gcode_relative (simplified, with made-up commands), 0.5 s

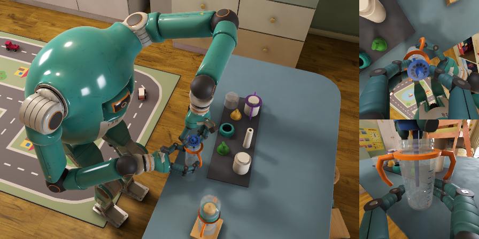R 454 5 838, 63 74 -22, 76 -65 1, 53, tips 0 -35 146, 12 35 147, -12 34 147. L 457 8 938, -2 -13 -99, -33 -93 13, 33, tips 0 28 145, 12 -22 144, -12 -22 143. Base. Camera 784 -602 1893, -34 54 -77, 84 54 0

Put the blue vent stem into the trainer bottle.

T1 G91 G1 X0.0 Y0.0 Z0.0 A0.0 B0.0 C0.0 S37.6
T2 G91 G1 X-0.2 Y0.0 Z17.1 A0.0 B0.0 C0.0 S18.5
